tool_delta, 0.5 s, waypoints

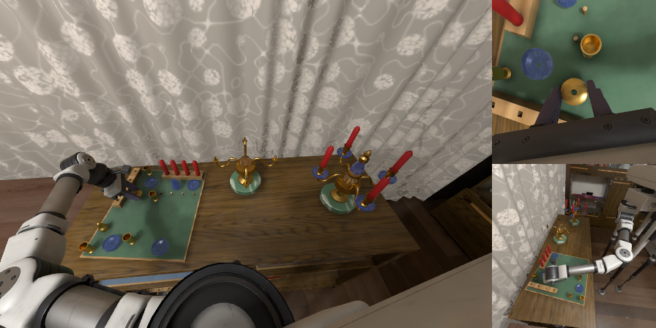R -451 618 415, 30 94 16, 46 0 -89, 41. Base. Camera 1444, 0 73 68, 100 0 0

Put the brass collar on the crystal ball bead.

R592521445500500499490 B500500500
